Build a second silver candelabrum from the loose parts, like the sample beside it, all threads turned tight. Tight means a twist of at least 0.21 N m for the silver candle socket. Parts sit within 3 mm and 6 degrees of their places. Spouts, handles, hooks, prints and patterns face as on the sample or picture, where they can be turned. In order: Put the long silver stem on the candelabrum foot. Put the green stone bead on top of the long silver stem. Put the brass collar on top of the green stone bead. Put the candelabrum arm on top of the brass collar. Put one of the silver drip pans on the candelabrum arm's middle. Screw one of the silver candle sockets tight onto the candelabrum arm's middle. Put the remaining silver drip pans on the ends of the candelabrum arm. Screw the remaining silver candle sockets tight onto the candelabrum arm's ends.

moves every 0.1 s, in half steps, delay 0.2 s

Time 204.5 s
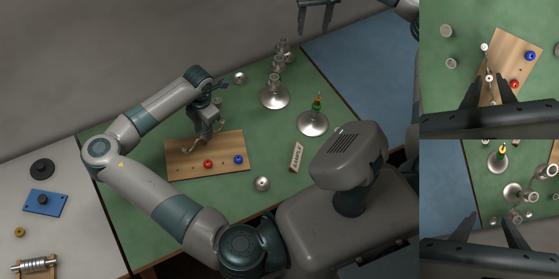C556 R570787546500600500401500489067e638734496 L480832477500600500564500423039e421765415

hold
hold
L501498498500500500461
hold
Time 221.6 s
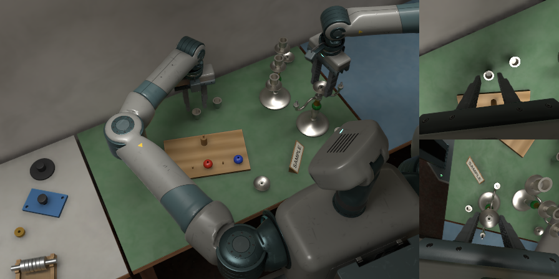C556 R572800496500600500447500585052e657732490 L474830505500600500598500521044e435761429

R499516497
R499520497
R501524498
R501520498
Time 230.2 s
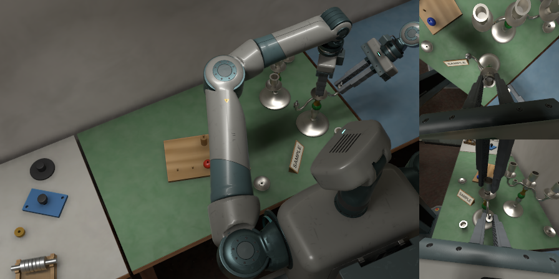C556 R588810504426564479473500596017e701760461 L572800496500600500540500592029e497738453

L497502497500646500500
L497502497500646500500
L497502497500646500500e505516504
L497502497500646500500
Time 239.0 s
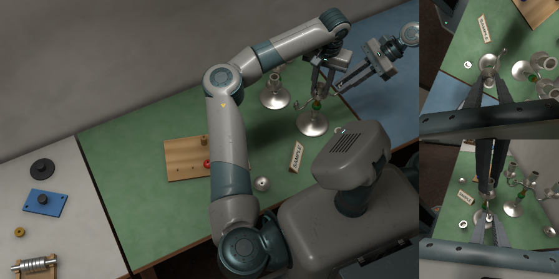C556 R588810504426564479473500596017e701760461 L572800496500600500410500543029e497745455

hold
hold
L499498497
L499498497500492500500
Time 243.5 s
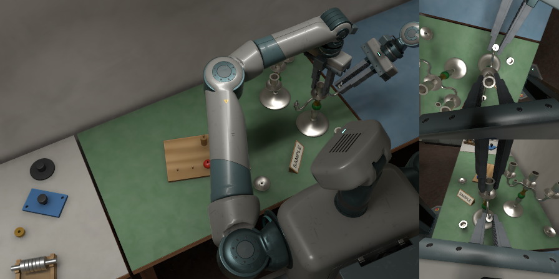C556 R588810504426564479473500596017e701760461 L572800496500600500557500418029e498739454

L497498497500644500500
L497498497500644500500
L497498497500642500500e505516504
L497498497500642500500
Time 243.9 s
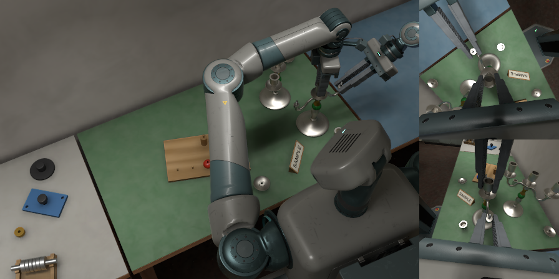C556 R588810504426564479473500596017e701760461 L572800496500600500482500402029e497742454

L497498497500642500500
L497498497500642500500e506510502
L497498497500644500500
L497498497500644500500
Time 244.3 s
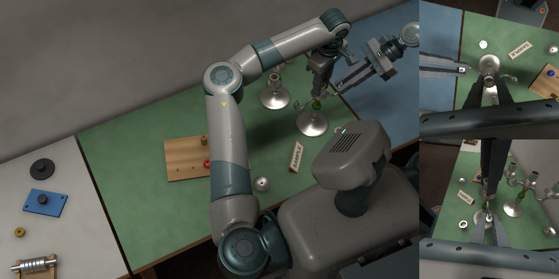C556 R588810504426564479473500596017e701760461 L572800496500600500417500444029e497744455

L497498497500636500500
L497498497500598500500
L497498497500556500500
hold
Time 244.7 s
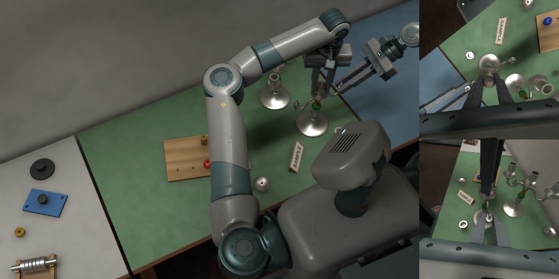C556 R588810504426564479473500596017e701761461 L572800496500600500401500514029e497746455

hold
hold
hold
L497498497500500500513
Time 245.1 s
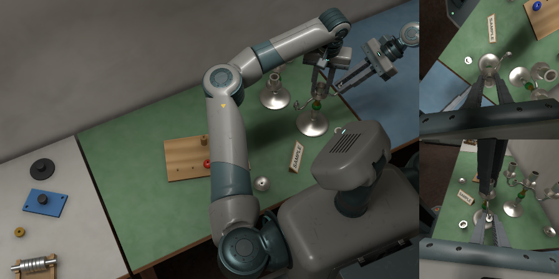C556 R588810504426564479473500596017e701761461 L572800496500600500403500524029e497746455

hold
hold
hold
L501498496500474500500e508492501
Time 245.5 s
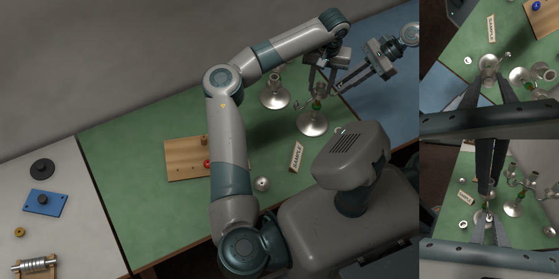C556 R588810504426564479473500596017e701761461 L571800496500600500403500524042e497746455

L501498496500430500500
L499498497500388500500
L499498497500364500500e506492500
L499498497500354500500
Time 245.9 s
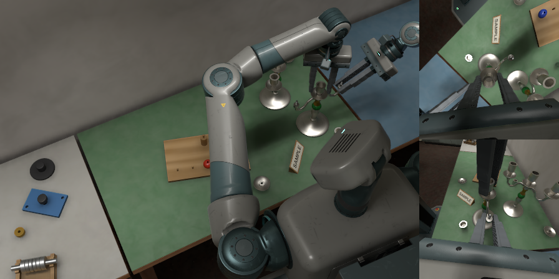C556 R588810504426564479473500596017e701760461 L572801496500600500400500495042e497745455

L499498497500352500500e505484497
L499498497500350500500
L499498497500350500500
L499498497500350500500
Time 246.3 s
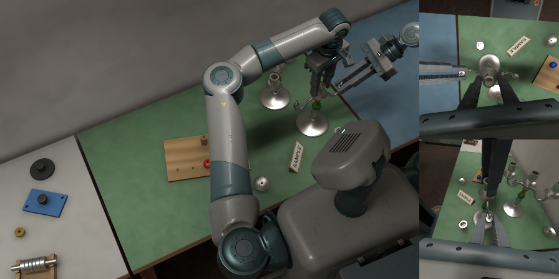C556 R588810504426564479473500596017e701761461 L571801496500600500435500424042e497743454

L499498497500350500500e505484497
L499498496500350500500
L499496496500350500500
L499498496500350500500
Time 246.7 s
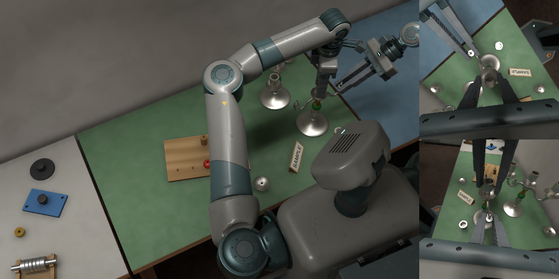C556 R588810504426564479473500596017e701761461 L572801496500600500513500401042e497740454

L499498497500350500500e509486499
L499498497500348500500
L499496497500348500500e508480496
L499498496500350500500
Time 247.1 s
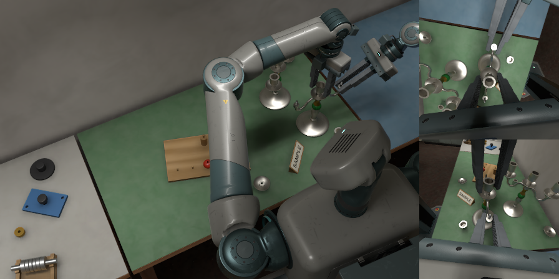C556 R588810504426564479473500596017e701760461 L572801496500600500582500443042e498738453

L499498496500350500500e508476494
L499498497501350498500
L497498497501350498500
L497498497501374498500e506480496
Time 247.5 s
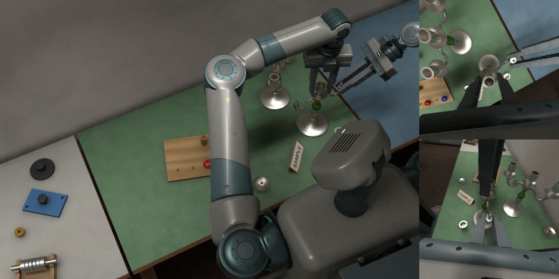C556 R588810504426564479473500596017e701760461 L572801496499600500597501522042e498734453

L497498497500418500500
hold
hold
hold
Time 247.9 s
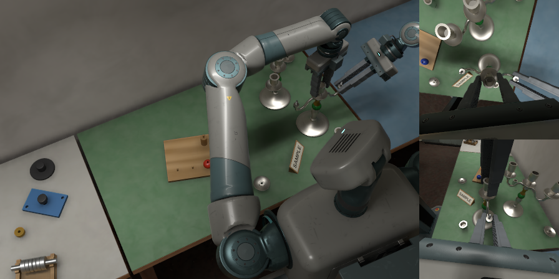C556 R588810504426564479473500596017e701760461 L571801496500600500571500570042e498731452

hold
L499496497500500500460
L499496497500500500460
L499498496500500500471
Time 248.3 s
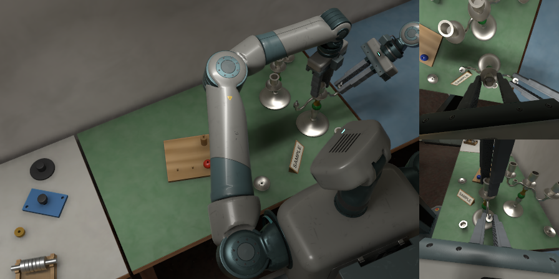C556 R588810504426564479473500596017e701760461 L571801496500600500570500571030e498731452

hold
L499498496500524500500
L499498496500566500500
L499498496500606500500
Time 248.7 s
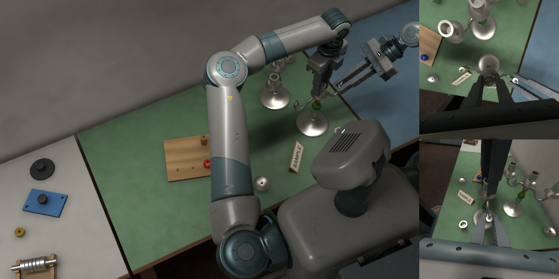C556 R588810504426564479473500596017e701760461 L571801496500600500572500570029e498731452

L499498496500630500500e500526506
L499498496500638500500
L497498495500642500500
L497498495500642500500e504526508
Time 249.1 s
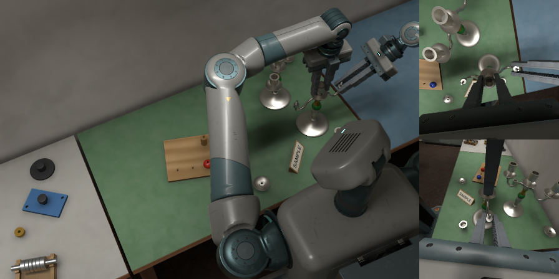C556 R588810504426564479473500596017e701760461 L572801496500600500599500514029e498734453

L497498495500644500500
L497498495500644500500e503520505
L497498495500644500500
L497498497500644500500
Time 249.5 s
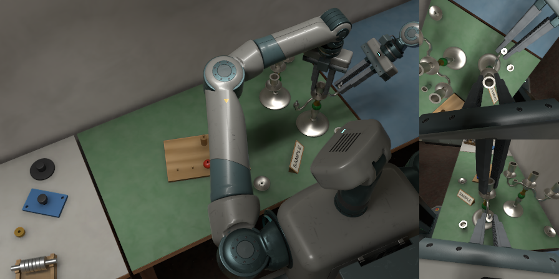C556 R588810504426564479473500596017e701760461 L572801496500600500580500439029e497738453

L497498497500644500500e503518503
L497498497500642500500
L497498497500642500500
L497498497500642500500
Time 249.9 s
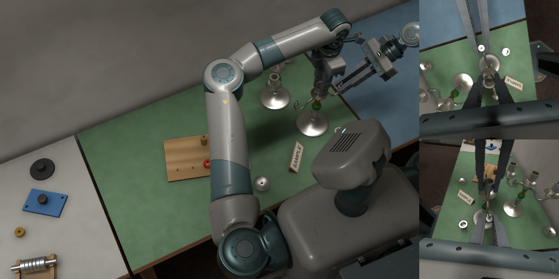C556 R588810504426564479473500596017e701760461 L572801496500600500513500401029e497740454

L497498497500644500500e507516504
L497498497500644500500
L497498497500642500500
L496498499500642500500e508512503
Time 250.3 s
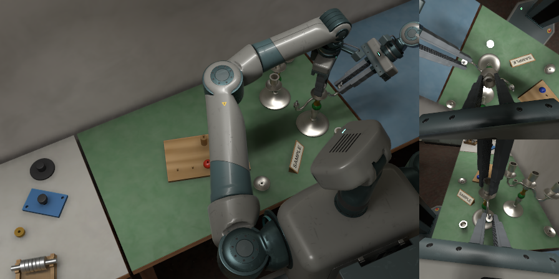C556 R588810504426564479473500596017e701760461 L572801496500600500438500422029e497743454

L496498499500642500500
L496498499500620500500
L496498499500578500500
hold
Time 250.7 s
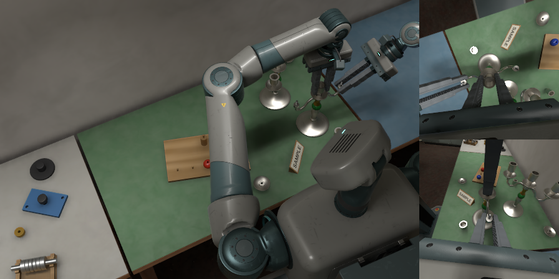C556 R588810504426564480473500596017e701761461 L572801496500600500401500486029e497745455

hold
hold
hold
L499498497500500500513
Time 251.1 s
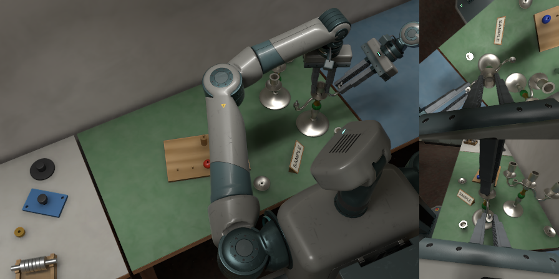C556 R588810504426564480473500596017e701761461 L572801496500600500400500503029e497746455

hold
hold
L499498497
L499496497502490501500
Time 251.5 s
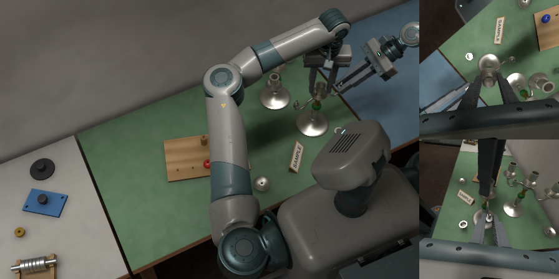C556 R588810504426564479473500596017e701761461 L571801496500600500400500504042e497746455

L499496497502452501500
L499498497500408500500e504490499
L499498497500374500500
L499498497500358500500
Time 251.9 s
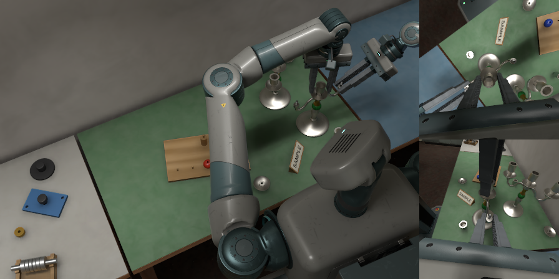C556 R588810504426564479473500596017e701760461 L572801496500600500401500483042e498745455

L499498497500352500500e503486497
L499498496500350500500
L497498495500350500500
L499498496500350500500
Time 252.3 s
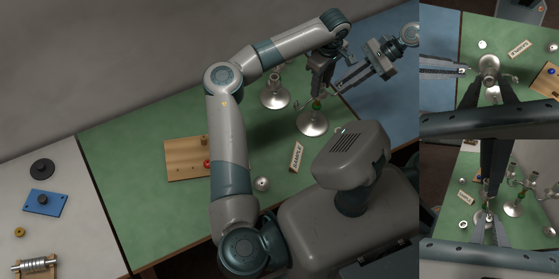C556 R588810504426564479473500596017e701761461 L572801496500600500444500417042e497743454

L499498497500350500500e503484497
L499498497500350500500
L499496497500350500500
L499498497500350500500
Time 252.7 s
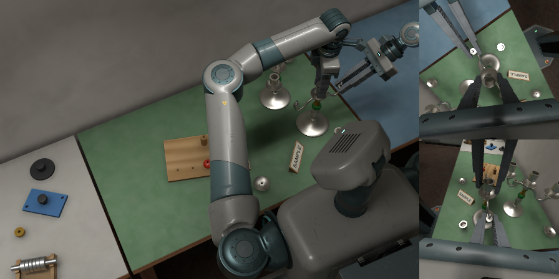C556 R588810504426564479473500596017e701760461 L572801496500600500523500403042e497740454

L499498497500350500500e506482496
L499498497500350500500
L499496497500350500500
L499498496500350500500
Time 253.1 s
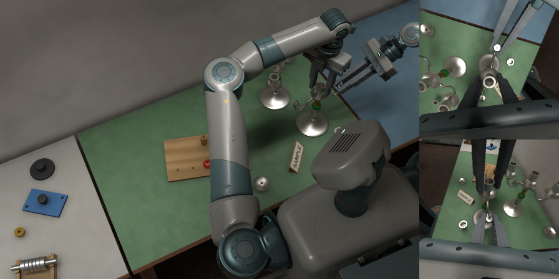C556 R588810504426564479473500596017e701761461 L571801496500600500588500452042e498737453

L499498496500350500500e506480496
L499498496500350500500
L499498497500350500500
L499498497500356500500e507474492
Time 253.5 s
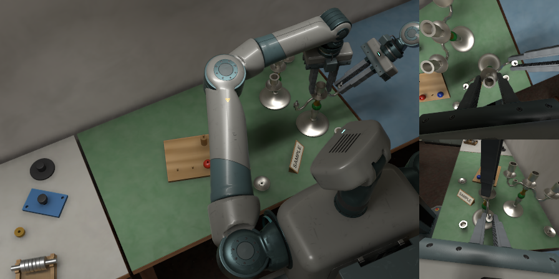C556 R588810504426564479473500596017e701760461 L572801496500600500595501532042e498734453

L497498497500396500500
L499498496503440499500
L497498495
hold
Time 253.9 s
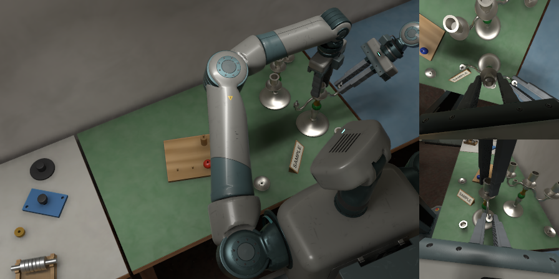C556 R588810504426564479473500596017e701760461 L571801496500600500557501582042e499730451

L499498497500498500500
L499498497500500500460
L499498497500500500460
L499498497500500500463
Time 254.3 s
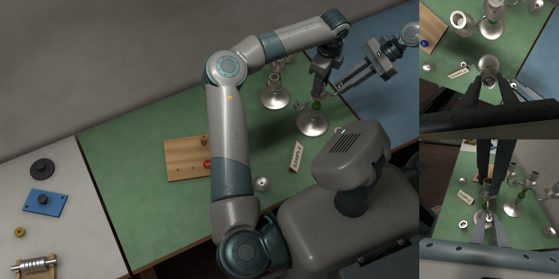C556 R588810504426564479473500596017e701760461 L571801496500600500554500584038e498730451

hold
L497498495500508500500
L497498495500544500500
L497498495500588500500
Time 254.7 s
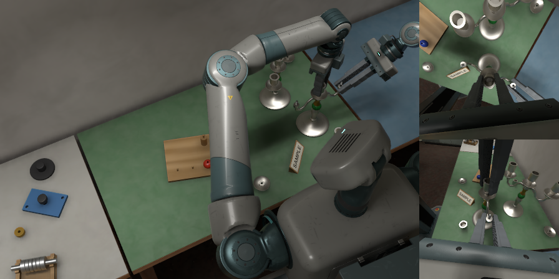C556 R588810504426564479473500596017e701760461 L572801496500600500554500584029e498730451

L499498496500620500500
L497498495500636500500e501530509
L497498495500642500500
L497498495500644500500
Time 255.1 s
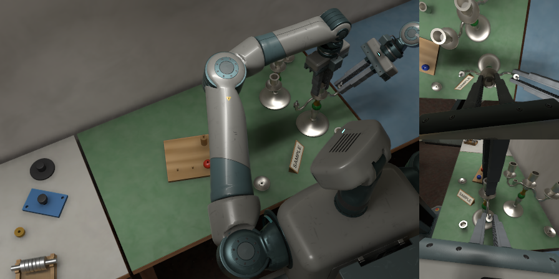C556 R588810504426564479473500596017e701760461 L572801496500600500590500544029e498733452

L497498495500644500500e503522505
L497498495500644500500
L497498495500644500500
L497498495500644500500
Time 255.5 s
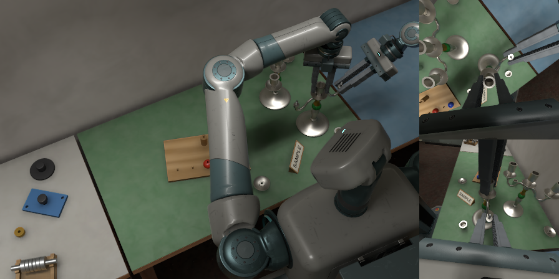C556 R588810504426564479473500596017e701760461 L572801496500600500594500467029e497737453

L497498495500644500500e504522506
L497498495500644500500
L497498495500644500500
L497498497500644500500e507518504
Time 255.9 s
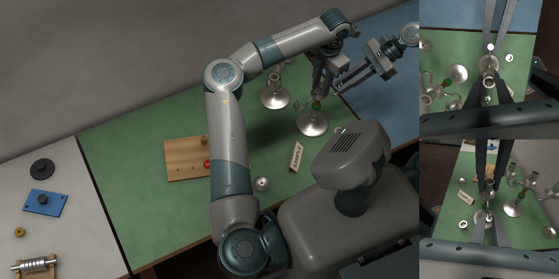C556 R588810504426564479473500596017e701760461 L572801496500600500543500410029e497740454

L497498497500644500500
L497498497500644500500
L497498497500644500500e506512502
L497498497500644500500
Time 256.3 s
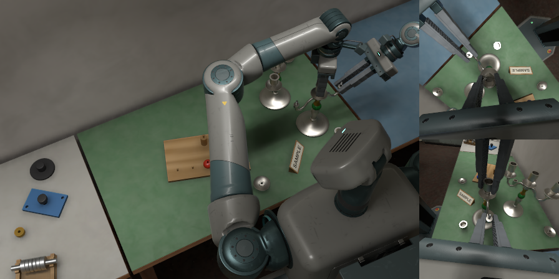C556 R588810504426564479473500596017e701760461 L572801496500600500466500406029e497743454

L497498497500644500500
L497498497500636500500
L497498497500600500500
Le506504502
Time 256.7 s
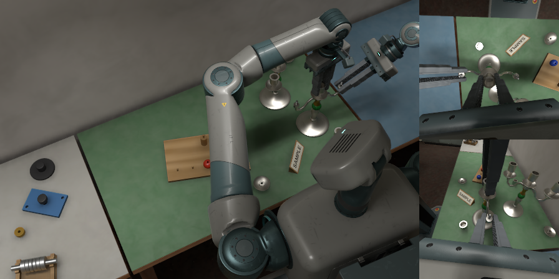C556 R588810504426564479473500596017e701760461 L572801496500600500409500458029e498745455

hold
hold
L497498497500502500500
hold
